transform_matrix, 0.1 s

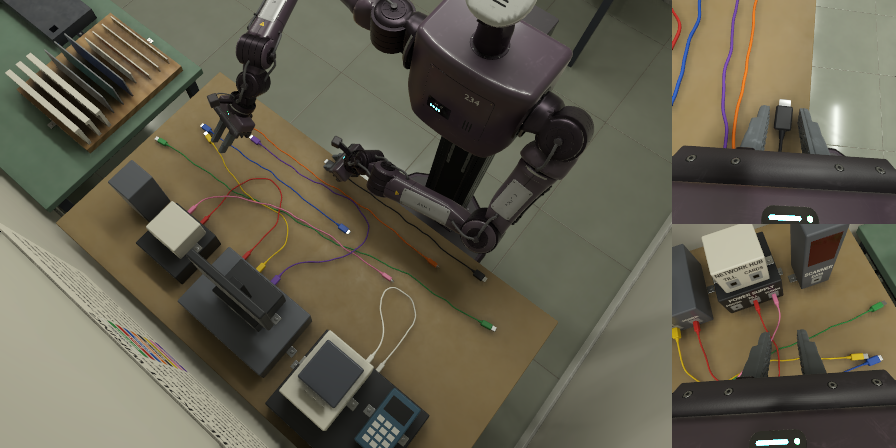R 471 -475 221, 63 -17 -76, -26 -96 -1, 29. L 250 -274 26, 2 -64 -77, -100 -3 0, 32. Base. Camera 807 233 1475, -27 -24 -93, -64 77 -1
right matrix: 0.728 -0.264 0.633 0.471 -0.204 -0.965 -0.167 -0.475 0.655 -0.008 -0.756 0.221; gripper: 0.029
left matrix: 0.024 -1.000 0.020 0.250 -0.767 -0.031 -0.641 -0.274 0.641 0.000 -0.767 0.026; gripper: 0.032
base: 0.000 0.000 0.000

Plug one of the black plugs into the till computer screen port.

right matrix: 0.727 -0.263 0.634 0.471 -0.203 -0.965 -0.167 -0.473 0.656 -0.007 -0.755 0.222
left matrix: 0.025 -0.999 0.022 0.250 -0.766 -0.033 -0.642 -0.272 0.643 -0.001 -0.766 0.018
